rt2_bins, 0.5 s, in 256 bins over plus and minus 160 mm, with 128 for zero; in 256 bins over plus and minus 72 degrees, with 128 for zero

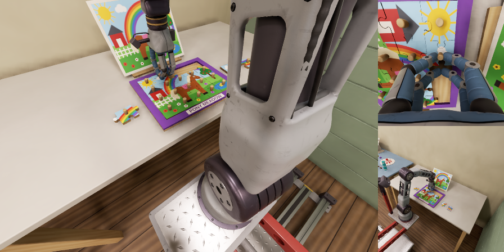R 747 -64 35, 3 0 -100, 100 -2 3, 7, tips 18 -12 147, 18 11 147, -18 6 146, -18 -6 146. Base. Camera 301 146 328, 49 -36 -79, -59 -81 0

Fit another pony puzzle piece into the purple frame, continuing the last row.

0 128 128 127 128 128 128 213 128 115 130 128 143 131 128 141 131 128 115 131 128 128 128
